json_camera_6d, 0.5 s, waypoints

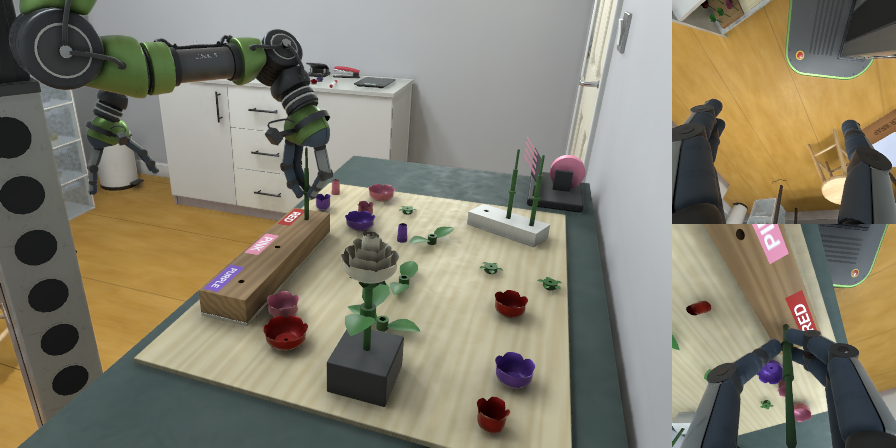R -52 -64 980, -1 91 42, -76 -28 59, 4, tips 0 -11 145, 12 10 146, -12 10 146. L -510 -113 1285, 11 86 51, -76 40 -51, 126, tips 0 75 145, 12 -74 147, -12 -74 147. Base. Camera 1308, 0 -91 -42
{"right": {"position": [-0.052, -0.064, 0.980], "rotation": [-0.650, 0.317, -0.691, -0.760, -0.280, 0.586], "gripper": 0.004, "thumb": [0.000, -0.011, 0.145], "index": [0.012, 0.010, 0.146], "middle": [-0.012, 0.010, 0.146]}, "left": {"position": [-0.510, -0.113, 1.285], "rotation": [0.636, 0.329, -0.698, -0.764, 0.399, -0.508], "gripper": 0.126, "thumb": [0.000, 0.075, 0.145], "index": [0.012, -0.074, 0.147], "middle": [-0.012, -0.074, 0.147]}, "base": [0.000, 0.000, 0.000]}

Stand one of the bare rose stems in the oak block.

{"right": {"position": [-0.051, -0.054, 0.984], "rotation": [-0.650, 0.319, -0.690, -0.760, -0.280, 0.587], "gripper": 0.000, "thumb": [0.000, -0.007, 0.144], "index": [0.012, 0.006, 0.145], "middle": [-0.012, 0.007, 0.145]}, "left": {"position": [-0.510, -0.112, 1.285], "rotation": [0.636, 0.330, -0.697, -0.764, 0.398, -0.508], "gripper": 0.126, "thumb": [0.000, 0.075, 0.145], "index": [0.012, -0.074, 0.147], "middle": [-0.012, -0.074, 0.147]}, "base": [0.000, 0.000, 0.000]}
